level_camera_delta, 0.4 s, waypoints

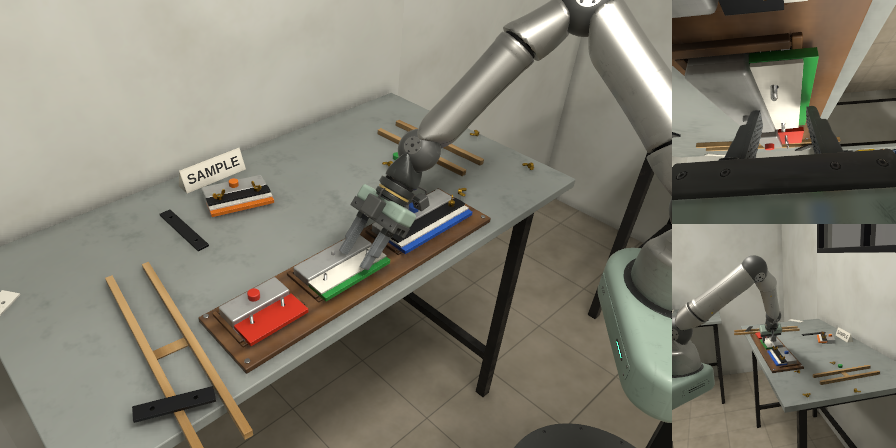R 37 715 837, -50 75 -42, 65 0 -76, 47. Camera 768, 0 61 79, 100 0 0

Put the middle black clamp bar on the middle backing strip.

R494485502502495497500
